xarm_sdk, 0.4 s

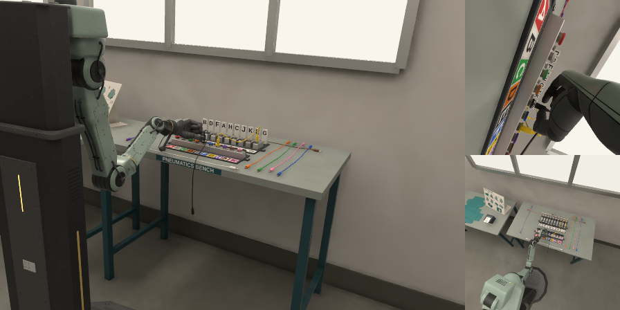R 705 -155 931, 36 -90 -24, 93 36 6, 9, tips 22 36 129, 23 76 131, 8 52 86, -13 48 76. Base. Camera -867 -839 1400, 90 31 -31, 35 -94 7
arm.set_servo_cartesian([704.8, -154.9, 931.1, 166.2, 75.6, 97.8])
arm.set_gripper_position(63)
arm.move_thumb(22.1, 36.0, 128.7)
arm.move_index(23.5, 75.6, 130.8)
arm.move_middle(8.4, 51.8, 85.7)
arm.move_ring(-13.4, 48.2, 76.2)
base.move(0.0, 0.0, 0.0)

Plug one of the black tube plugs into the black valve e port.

arm.set_servo_cartesian([705.2, -160.2, 943.7, 153.1, 66.1, 82.6])
arm.set_gripper_position(50)
arm.move_thumb(22.4, 37.5, 128.7)
arm.move_index(23.3, 75.2, 130.6)
arm.move_middle(7.4, 52.8, 89.6)
arm.move_ring(-13.4, 48.1, 79.1)
base.move(-0.1, 0.0, 0.0)
